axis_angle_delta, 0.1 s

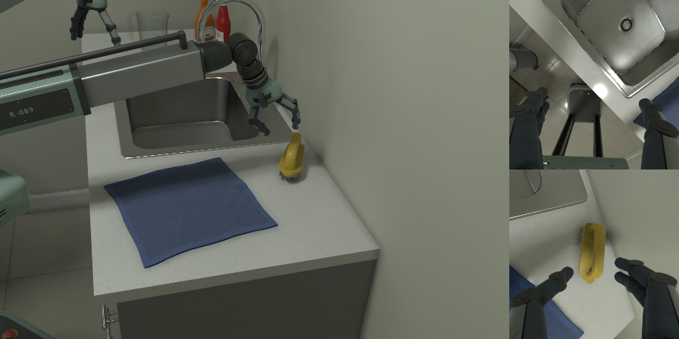R 648 -646 1048, 36 -29 -89, 38 -82 43, 59, tips 0 -39 146, 12 38 146, -12 38 146. L 591 -100 1175, 0 0 -100, 0 -100 0, 126, tips 0 75 145, 12 -74 147, -12 -74 147. Camera -466 -1162 1717, 74 39 -55, 49 -87 5

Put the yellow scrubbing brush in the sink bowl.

right position: 1.6 -1.1 -1.0; rotation: 0.18 -0.48 -0.86 3.7; gripper: 6.0; thumb: 0.0 0.0 0.0; index: 0.0 0.1 0.0; middle: 0.0 0.1 0.0
